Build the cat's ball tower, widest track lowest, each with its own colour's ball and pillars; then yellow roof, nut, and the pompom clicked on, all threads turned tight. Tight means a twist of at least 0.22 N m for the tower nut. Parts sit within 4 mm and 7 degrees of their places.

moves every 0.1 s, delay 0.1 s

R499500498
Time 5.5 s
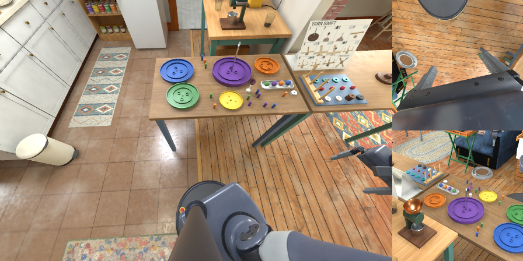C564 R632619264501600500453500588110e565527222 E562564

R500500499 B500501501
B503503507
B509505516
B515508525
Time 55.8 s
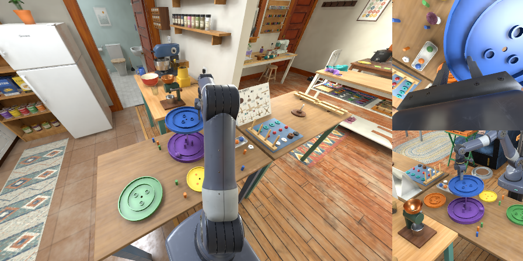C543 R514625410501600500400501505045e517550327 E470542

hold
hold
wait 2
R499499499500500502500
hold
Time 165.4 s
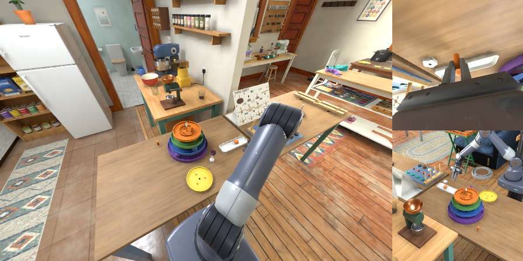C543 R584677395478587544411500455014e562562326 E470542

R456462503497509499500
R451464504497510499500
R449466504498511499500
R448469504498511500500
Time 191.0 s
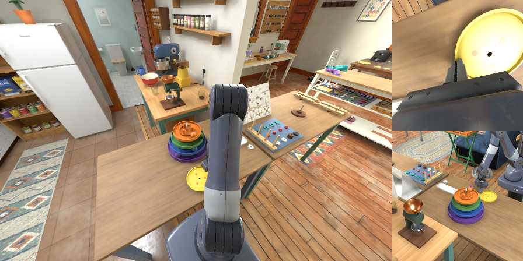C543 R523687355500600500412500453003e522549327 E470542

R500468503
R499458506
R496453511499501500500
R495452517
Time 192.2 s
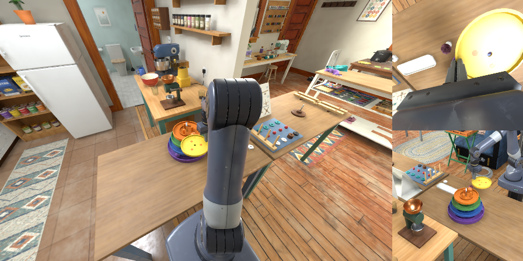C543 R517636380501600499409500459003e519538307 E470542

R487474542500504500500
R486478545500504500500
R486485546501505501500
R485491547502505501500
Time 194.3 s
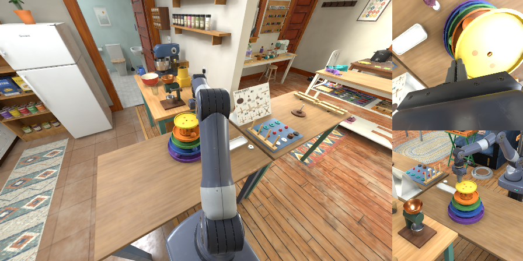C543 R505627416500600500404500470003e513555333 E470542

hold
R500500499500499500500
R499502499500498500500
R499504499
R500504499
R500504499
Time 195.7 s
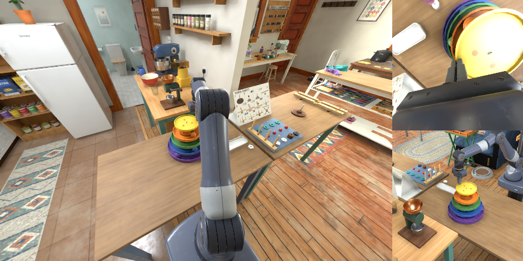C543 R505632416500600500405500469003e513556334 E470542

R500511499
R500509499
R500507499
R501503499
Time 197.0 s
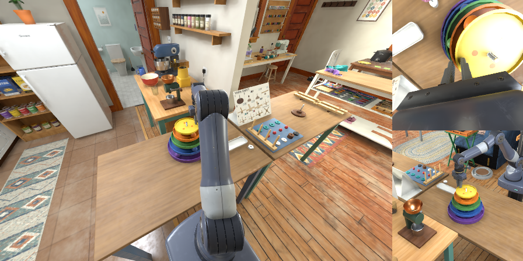C543 R504638416500600500405500468017e513557336 E470542

R501492499
R502485499
R508487499500498500500
R518495498500496500500
R532506497500492500500
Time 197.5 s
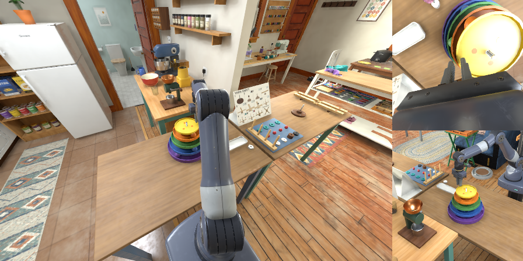C543 R506634416500600500406500467017e514556335 E470542

R545513495500489500534
R552519495500487500500
R556522494500486500500
R556524494500486500500
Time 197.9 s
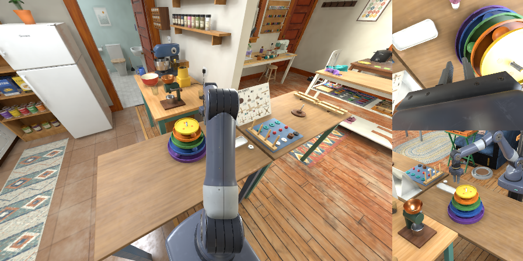C543 R523639415500600500412500453029e521556335 E470542

R555523494500486500500
R556525494500486500500
R556525495501486500500
R555525495501486500500
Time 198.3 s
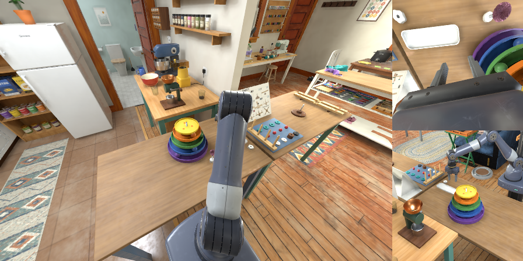C543 R547649413500600499423499436051e532559337 E470542

R555525494500486499500
R555526494500486499500
R554526495501486500500
R553526495501486500500
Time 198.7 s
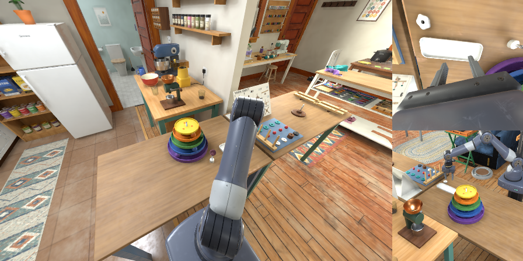C543 R571661411500600499439500421051e545566340 E470542

R554527494500486500500
R550527495500487499500
R542525496501489499500
R528521497501493500500
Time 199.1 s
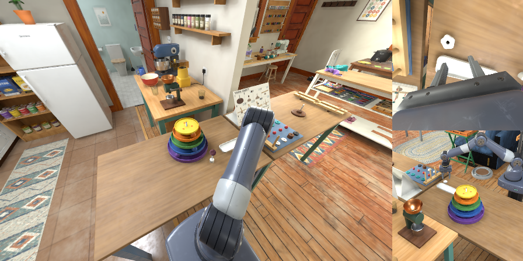C543 R594673409500600499456499410051e557578342 E470542

R517516497500496500500
R507508499
hold
hold
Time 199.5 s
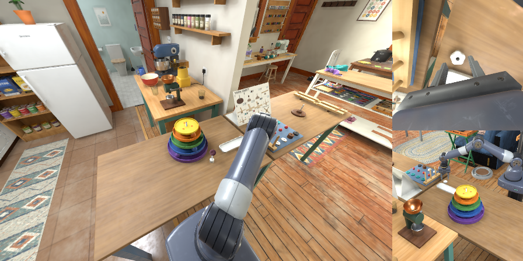C543 R603680408499600499463499407051e563585343 E470542

hold
R499499499
R499500499
R498508498
R498517498
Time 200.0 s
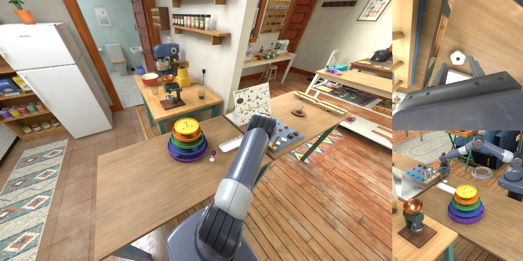C543 R603680408500600500463500407051e563585343 E470542

R499519499
R499515499
R499508499
hold
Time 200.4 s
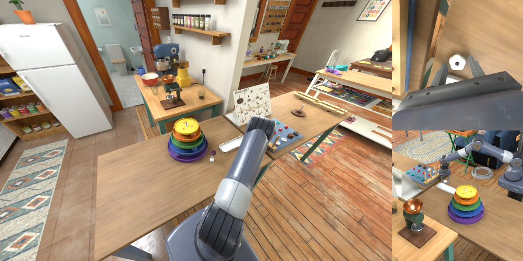C543 R603687408500600500463500407051e564589345 E470542

hold
R500499499500500500460
R500499499500500500460
R500499499500500500460
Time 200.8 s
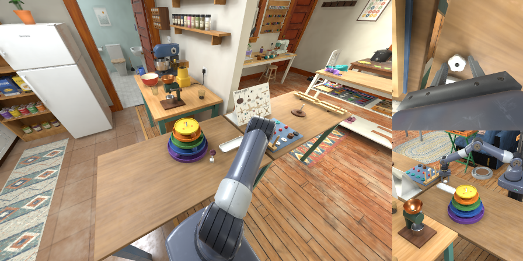C543 R602688408500600500463500407047e564589345 E470542

R499499500500500500461
hold
hold
R500499499
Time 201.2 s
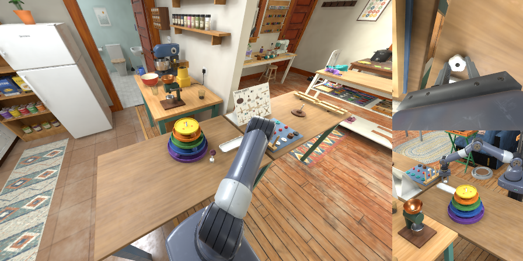C543 R602688408500600499463499407037e564589345 E470542

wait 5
R499499499
hold
R498499500
hold
hold
R500499499
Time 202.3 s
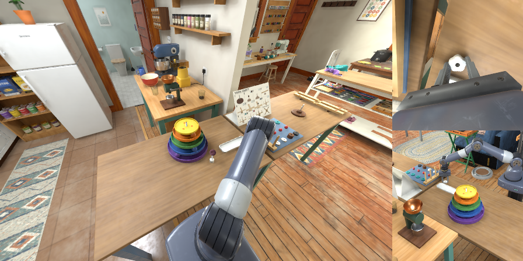C543 R602688408500600499463499407037e563589345 E470542

R500498499
R499490499
R496481499501499500500
R484473499501494500500
R471468500500489500500
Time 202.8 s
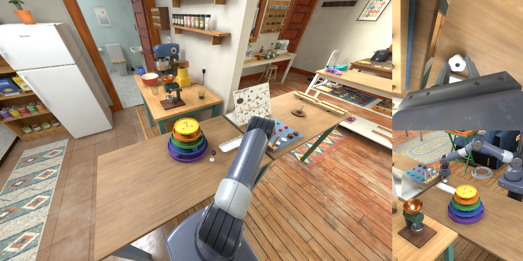C543 R602685408500600500463500407037e563587344 E470542

R459465501500484499500
R452466501500481500500
R448466500500480500500
R447468500499480500500
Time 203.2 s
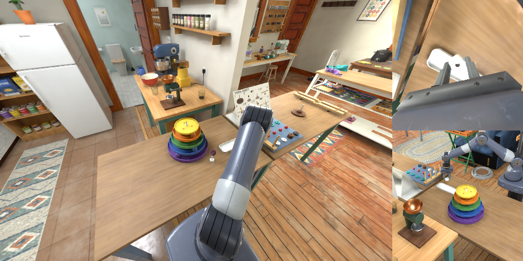C543 R586671408500600501485501401037e553573341 E470542

R447469501499479501500
R446469501500479501500
R446470500500479501500
R445470500500479500500
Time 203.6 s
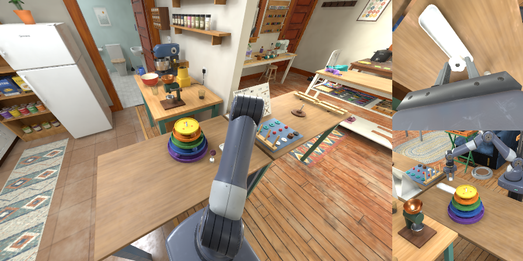C543 R563657409500600500515500401037e540561337 E470542

R446472501500479500500
R445472501500479501500
R445472501500479501500
R446472501500479500500
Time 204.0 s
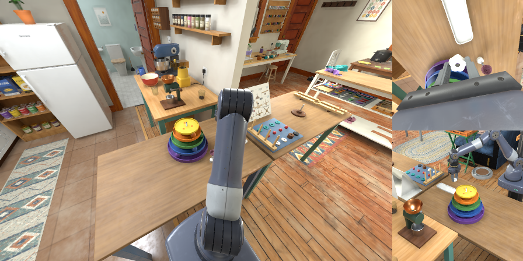C543 R539645409500600500546500411037e528554332 E470542

R446473501500479500500
R445473501500478501500
R444474501500478501500
R446475501500479501500
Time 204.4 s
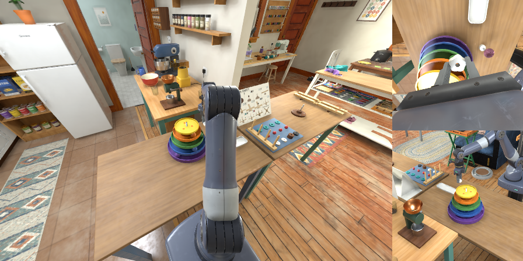C543 R515633410500600500572500431037e518551329 E470542

R448479500500480500500
R454484500500482500500
R466493500500487501500
R479500500500492501500
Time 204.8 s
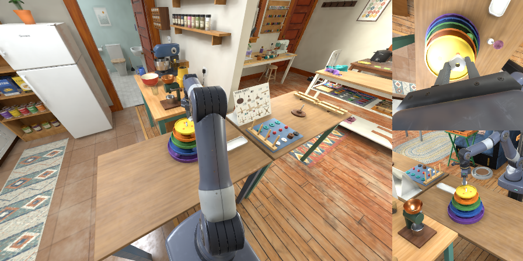C543 R493624410501600500589499455037e508552329 E470542

R492502500500496501500
R498500500
R501499499
hold
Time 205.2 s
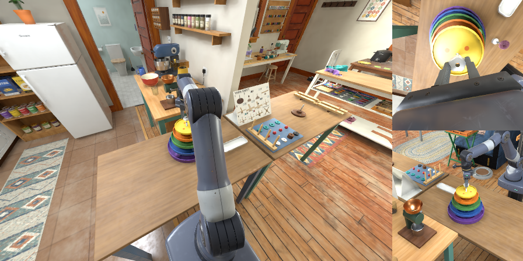C543 R487624411500600500593500462037e506553330 E470542

hold
hold
hold
R502499499
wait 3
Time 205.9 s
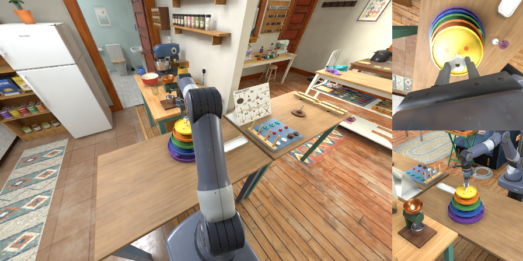C543 R487624411500600500593500462037e506553330 E470542

R499504499
R498509499
R498510499
R500508499
R501506499
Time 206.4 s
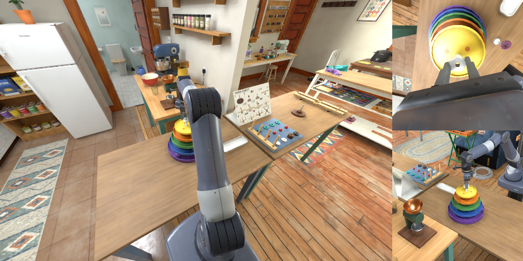C543 R487627411500600500593500462037e506553330 E470542

R501505499
R500505499
R500505499
hold
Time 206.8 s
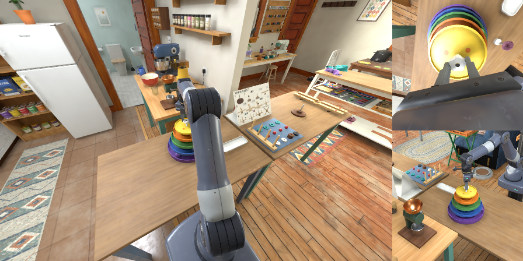C543 R487630411500600500593500462037e506554331 E470542

R501500499
hold
hold
R501505499
R500510499
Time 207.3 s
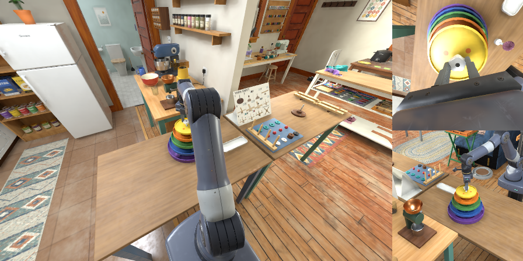C543 R487631411500600500593500462037e506554331 E470542

R500511499
R500508499
R501505499
R501503499500502500500
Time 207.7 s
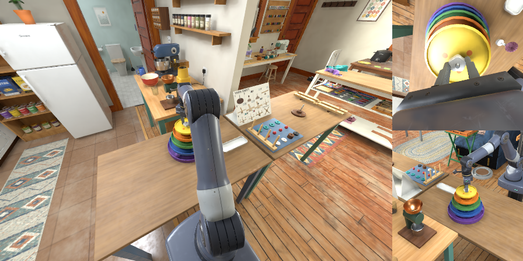C543 R486636411500600500593500462037e505555332 E470542

R501501499500513500500
R501501499500526500500
R500501499500540500500
R500501499500551499500
